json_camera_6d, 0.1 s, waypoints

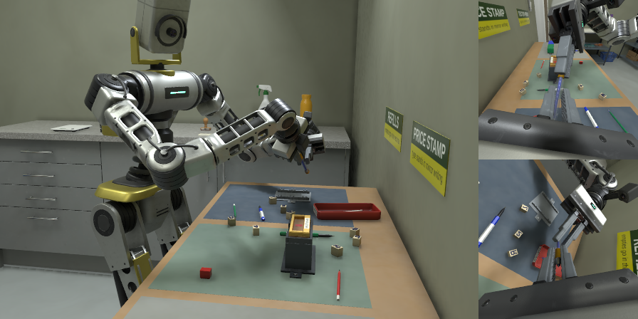R 166 -11 1220, 33 45 83, 49 -83 26, 10. L 184 2 1265, -20 45 -87, -94 14 30, 13. Base. Camera 1262, 0 -98 -20
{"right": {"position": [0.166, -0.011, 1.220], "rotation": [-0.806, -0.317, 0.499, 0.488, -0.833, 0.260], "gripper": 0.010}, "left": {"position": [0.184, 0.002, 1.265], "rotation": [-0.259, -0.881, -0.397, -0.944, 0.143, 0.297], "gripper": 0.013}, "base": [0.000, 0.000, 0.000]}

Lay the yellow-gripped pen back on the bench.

{"right": {"position": [0.166, -0.012, 1.220], "rotation": [-0.510, -0.650, 0.563, 0.790, -0.613, 0.008], "gripper": 0.000}, "left": {"position": [0.184, 0.001, 1.265], "rotation": [-0.258, -0.881, -0.396, -0.944, 0.143, 0.297], "gripper": 0.000}, "base": [0.000, 0.000, 0.000]}
